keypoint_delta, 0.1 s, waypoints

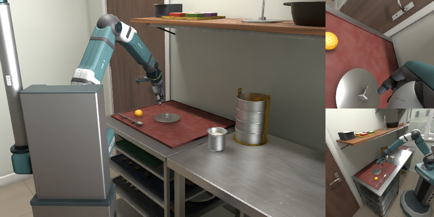R -17 506 1627, 21 97 -13, 18 10 98, 36, tips 15 12 125, 15 82 126, 6 44 74. Base. Camera 636, -1 32 95, 100 2 0

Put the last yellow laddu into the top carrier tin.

R437528547524495499503499509t500500500i500500500m500500500
